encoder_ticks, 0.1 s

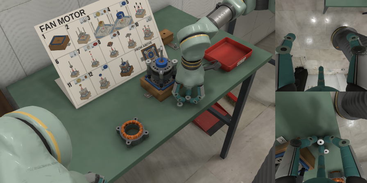R joints 84 47 -96 108 -128 98 116, 469 -233 17, 0 0 -100, -12 99 0, 21, tips 0 -21 146, 16 9 146, -15 9 146. L joints 114 43 -104 85 -112 115 -88, 539 290 231, 0 0 -100, 0 -100 0, 142, tips 0 82 147, 71 -41 147, -71 -41 147. Torso joints 350. Base. Camera 377 362 676, 29 -63 -72, -93 -35 -7
3003,2579,954,3281,596,3159,3369,21,0,-21,146,16,9,146,-15,9,146,3342,2543,865,3017,778,3359,1047,142,0,82,147,71,-41,147,-71,-41,147,350,0,0,2048

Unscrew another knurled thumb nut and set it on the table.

3002,2579,954,3281,596,3159,3369,26,0,-21,146,18,11,147,-18,11,146,3342,2543,865,3017,778,3359,1047,142,0,82,147,71,-41,147,-71,-41,147,350,0,0,2048
